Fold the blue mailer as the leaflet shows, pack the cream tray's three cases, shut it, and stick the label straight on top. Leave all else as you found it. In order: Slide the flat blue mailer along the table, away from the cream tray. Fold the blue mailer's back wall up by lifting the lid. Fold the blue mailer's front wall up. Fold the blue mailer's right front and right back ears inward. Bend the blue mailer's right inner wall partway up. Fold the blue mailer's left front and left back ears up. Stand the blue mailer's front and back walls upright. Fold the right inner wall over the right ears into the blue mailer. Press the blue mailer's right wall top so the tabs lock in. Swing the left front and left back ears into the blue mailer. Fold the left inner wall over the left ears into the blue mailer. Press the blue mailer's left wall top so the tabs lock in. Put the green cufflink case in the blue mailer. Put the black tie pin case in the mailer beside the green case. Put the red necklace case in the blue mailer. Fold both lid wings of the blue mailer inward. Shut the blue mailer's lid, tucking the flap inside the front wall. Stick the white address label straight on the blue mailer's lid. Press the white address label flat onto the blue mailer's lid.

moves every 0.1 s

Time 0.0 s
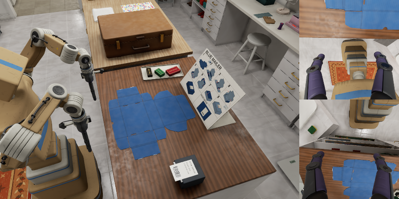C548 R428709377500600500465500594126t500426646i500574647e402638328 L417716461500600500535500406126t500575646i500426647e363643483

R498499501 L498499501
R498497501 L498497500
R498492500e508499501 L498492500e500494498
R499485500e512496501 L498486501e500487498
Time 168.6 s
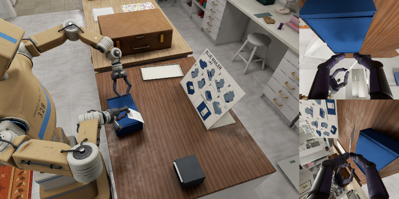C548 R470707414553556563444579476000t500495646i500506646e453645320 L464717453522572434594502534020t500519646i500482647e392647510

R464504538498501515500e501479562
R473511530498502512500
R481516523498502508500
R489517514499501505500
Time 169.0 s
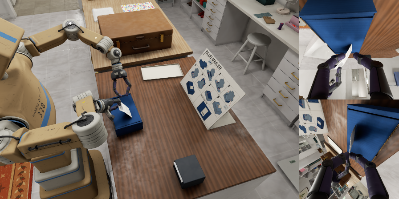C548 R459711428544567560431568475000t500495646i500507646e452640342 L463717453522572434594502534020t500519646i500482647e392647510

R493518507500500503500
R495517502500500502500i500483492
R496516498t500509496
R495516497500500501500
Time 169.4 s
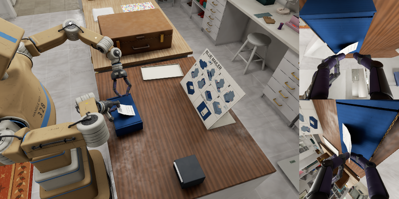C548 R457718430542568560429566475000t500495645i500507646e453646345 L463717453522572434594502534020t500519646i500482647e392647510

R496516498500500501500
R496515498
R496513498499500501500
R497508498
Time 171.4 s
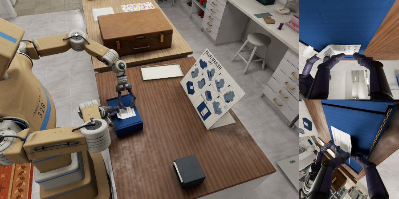C548 R455728429541570559428564474000t500495646i500507646e453653344 L470728439522572434594502534020t500519646i500482647e400656497

L501512493
L499508498
L498506500
hold
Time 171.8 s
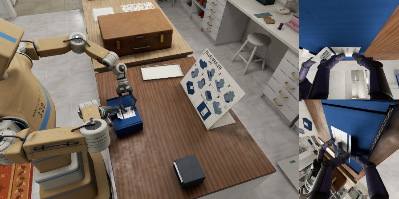C548 R455728429541570559428564474000t500495646i500507647e453653344 L472731437523571434594501534017t500516645i500482647e401659495

Lt500504501
Rt500506497i500488494 Lt500504502
R499497500t500502499i500496498 Lt500505502
R500496500t500499500i500501500 L496505500t500506503
R501495500500499500500t500497500i500503500
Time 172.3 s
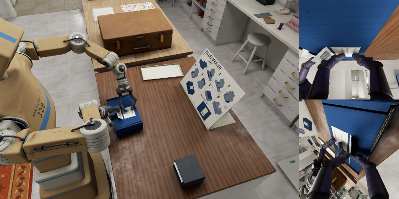C548 R455727429541570559428564474000t500494646i500508647e453653344 L472731437524571434594501534017t500516645i500482647e401659495

Rt500495500i500505500 L496505500501500502500t500507503
R500496499t500488500i500511499
R499496498i500511499 Lt500507503
R496497497i500509498 Lt500508503
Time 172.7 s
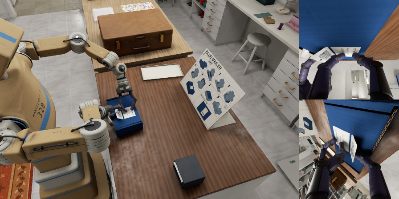C548 R456727429540570560428564473018t500484646i500519648e454652343 L471731437523571434594501534017t500516645i500482647e401658495

R492497496500499500500e499495500
R488497495 Lt500509504
R486497495 Lt500511504
R486497496i500499498 Lt500514505
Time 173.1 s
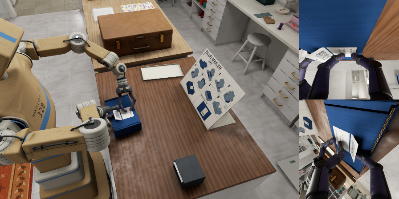C548 R453726427540569560429565473024t500482646i500523647e453651344 L471731436523571434594501534014t500513644i500482647e401658495

R486497496i500498498 Lt500515505
Ri500498499 Lt500517505
Ri500497499 Lt500517504
R499498499i500497501 Lt500516504
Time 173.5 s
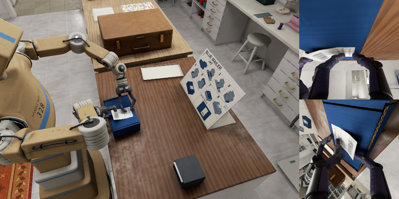C548 R450726426540569560429564473022t500482646i500521646e453651345 L471731436523571434594501534018t500517646i500482647e401658495

Lt500516504
hold
hold
Lt500516504
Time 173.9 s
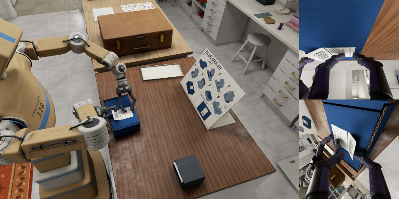C548 R450726426540570560428564473020t500482646i500519646e453651345 L471730436523571434594501534018t500517646i500482647e401658495

R500500500
Lt500517504
Li500499500
hold
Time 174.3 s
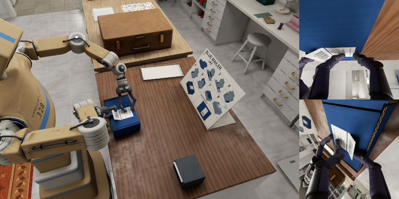C548 R450726426540570560428564473020t500482646i500518646e453651345 L471730436523571434594501534019t500518646i500483646e401658495

hold
R497494485502499504500 L494501499
R495489470503498508500t500493500i500506500 L487496495t500515503
R497486460504498512500t500481500i500518500 L482493492
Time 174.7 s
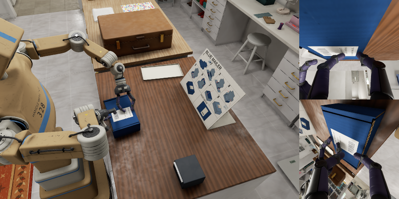C548 R449724419533571562424559473026t500478646i500521646e454650335 L468730435523572434594502534032t500530649i500482646e400657497

R501486457504500515500t500476500i500524500 L477492490t500504500
R506486454503502518500 L473494490t500491498
R509487453503504519500 L472498490t500488498
R512487453503505520500e473495438 L478503493t500489498e495500507
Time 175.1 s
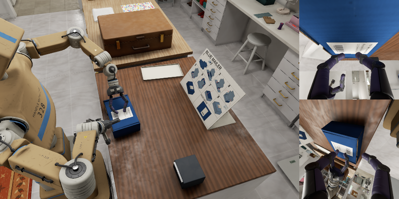C548 R452719399517574565410539479068t500457646i500542646e449649305 L458729431523572435594502534025t500523647i500482646e396655504

R512489456502504520500 L485507496
R508492472501502513500 L492508498
R503496490 L496508500
hold
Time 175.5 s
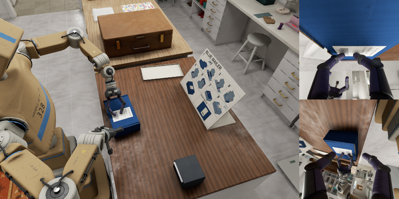C548 R455716389508575566405525482070t500457646i500543646e441648291 L456731430523572434594501534020t500518646i500482646e396656505

hold
hold
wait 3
R499499502 Lt500501501
L497504501
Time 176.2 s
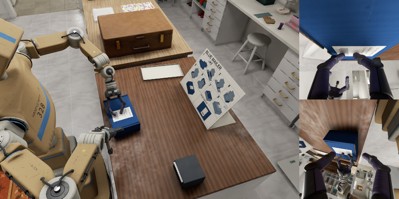C548 R455716390508575566405525482070t500457646i500543646e441648291 L456731430523572434594501534020t500518646i500482646e396657505

hold
hold
L494494505
L489483512501500502500t500508501i500494500
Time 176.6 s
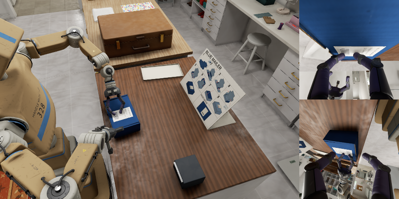C548 R455717390508575566405525482070t500457646i500543646e441648291 L455731431523572435594501534021t500519646i500482646e395656506

L483475522502500501500t500520500i500482500
L476475532503500501500t500524500i500476500
L471478539504500502500
L468478544504501502500e469476527
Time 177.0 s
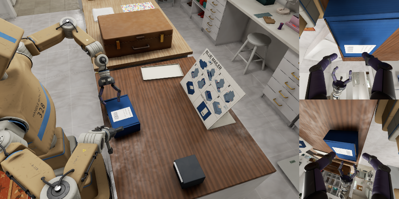C548 R455716390508575566405525482070t500457646i500543646e441648291 L445720445522576438594501535067t500543647i500459647e386648516

L469480542504501502500
L473483537504501502500
L481488526
L489493514501500502500
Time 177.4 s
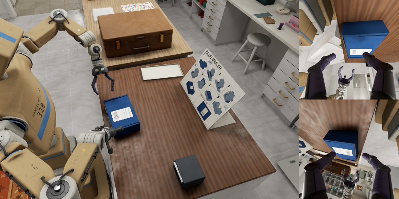C548 R455716390508575566405525482070t500457646i500543646e441648291 L435714459520578441594501534071t500544646i500457646e373641525

L495496506501500501500
hold
hold
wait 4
L499499499
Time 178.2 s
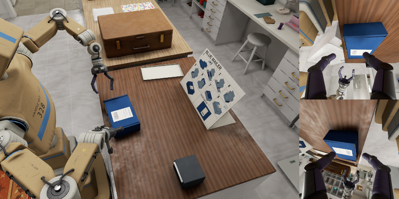C548 R455716390508575566405525482070t500457646i500543646e441648291 L434714460520579442594502534071t500544646i500457646e372640526

hold
hold
hold
hold
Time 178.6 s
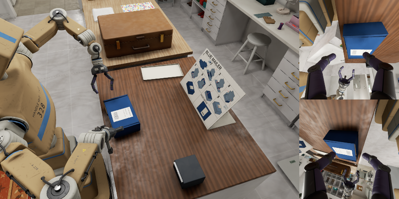C548 R455716390508575566405525482070t500457646i500543646e441648291 L435714459520579442594502534071t500544646i500457646e372640525

hold
hold
hold
hold
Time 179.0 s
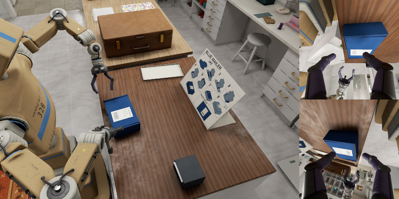C548 R455716390508575566405525482070t500457646i500543646e441648291 L435714459520579442594502534071t500544646i500457646e372640526

done
